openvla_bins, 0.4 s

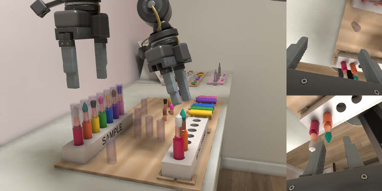R 87 5 583, 29 96 3, 63 -21 75, 32. L -107 -36 499, 4 97 24, 36 -23 90, 90. Base. Camera 315, -4 -97 -24

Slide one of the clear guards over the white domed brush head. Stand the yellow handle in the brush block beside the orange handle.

145 129 192 125 114 121 75 141 175 181 129 181 140 82 128 128 128
